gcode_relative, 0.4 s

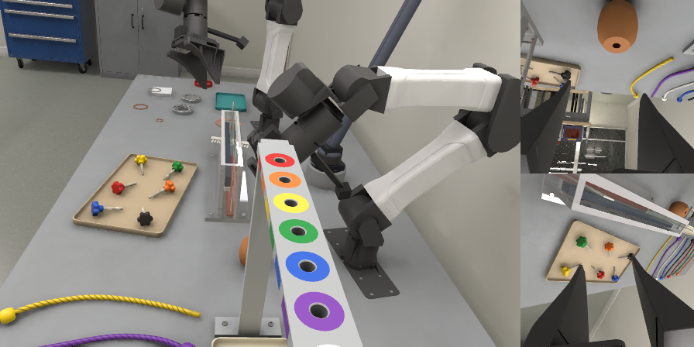R 281 -139 210, 5 56 -83, -41 77 49, 51. L 261 274 121, 62 -11 -77, 25 97 6, 75. Camera 471 832 510, -29 -83 -48, -96 28 11

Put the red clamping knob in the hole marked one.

T1 G91 G1 X74.3 Y32.5 Z-18.6 A-5.2 B-5.3 C4.8 S48.0
